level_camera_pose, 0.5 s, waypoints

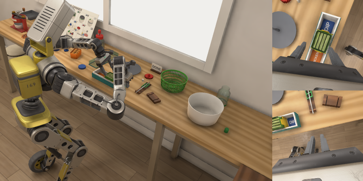R 11 927 1276, 22 93 29, 80 0 -60, 18. L -113 986 1516, 41 91 -3, -48 18 -86, 74. Base. Camera 1081, 5 60 80, 100 -8 0
R503732569522593529580500440018 L472747629541591497452518414074 B500500500

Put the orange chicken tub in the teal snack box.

L452744651539591513502513401076
